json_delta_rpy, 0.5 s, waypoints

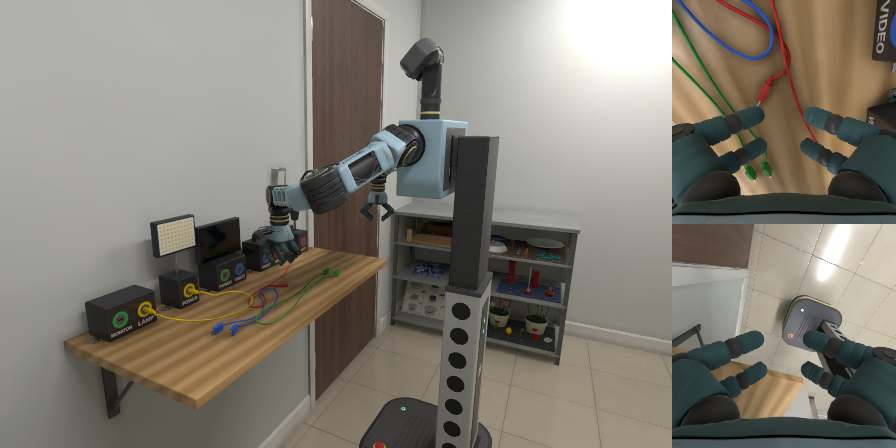R 333 -246 100, 0 0 -100, -94 -35 0, 33, tips 19 -25 109, 19 24 109, -19 25 109, -19 -25 109. L 407 325 63, 0 0 -100, 97 -26 0, 33, tips 19 25 109, 19 -25 109, -19 -25 109, -19 25 109. Base. Camera -341 1280 472, 49 -85 -22, -87 -50 0

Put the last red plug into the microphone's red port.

{"right": {"position": {"x": -0.1, "y": 0.1, "z": 0.1}, "thumb": {"thumb_x": 0.0, "thumb_y": 0.5, "thumb_z": 0.4}, "index": {"index_x": 0.0, "index_y": 0.6, "index_z": 0.0}, "middle": {"middle_x": 0.0, "middle_y": -0.1, "middle_z": 0.0}, "ring": {"ring_x": 0.0, "ring_y": -1.0, "ring_z": 0.0}}, "left": {"position": {"x": -8.2, "y": 38.0, "z": -21.6}, "rotation": {"roll": 0.2, "pitch": -0.2, "yaw": -27.6}, "thumb": {"thumb_x": 0.0, "thumb_y": 0.2, "thumb_z": -0.1}, "index": {"index_x": 0.0, "index_y": -0.2, "index_z": 0.0}, "middle": {"middle_x": 0.0, "middle_y": 0.2, "middle_z": -0.1}, "ring": {"ring_x": 0.0, "ring_y": 0.9, "ring_z": 0.3}}}
